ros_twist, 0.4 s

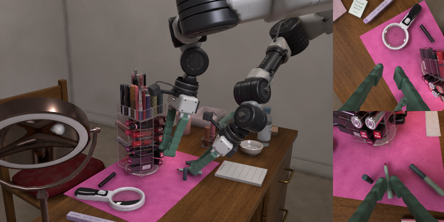R 529 155 24, 63 14 -77, 20 -98 -1, 10. L 541 314 155, 18 21 -96, 74 -67 0, 24. Camera 104 1110 580, 46 -83 -33, -87 -49 1

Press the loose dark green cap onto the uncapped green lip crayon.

right_twist: {linear: {x: -0.015, y: -0.045, z: 0.159}, angular: {x: 0.17, y: -0.27, z: 0.25}}
right_gripper: {position: 0.000}
left_twist: {linear: {x: -0.006, y: -0.073, z: -0.033}, angular: {x: 0.00, y: 0.00, z: -0.06}}
left_gripper: {position: 0.024}
